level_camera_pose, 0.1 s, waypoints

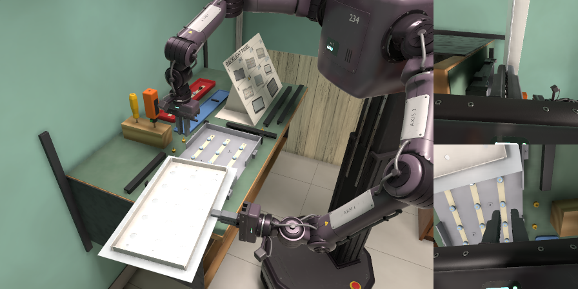R -118 612 907, 0 100 0, -90 0 44, 15. L -9 687 601, -96 0 30, 0 -100 1, 1. Base. Camera 755, -1 59 81, 100 1 0
R470653477500600500410500544015 L498672400404500530500400501001 B500500500

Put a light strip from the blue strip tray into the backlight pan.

R468653477500600500410500544015 L499671406404499528501400500000
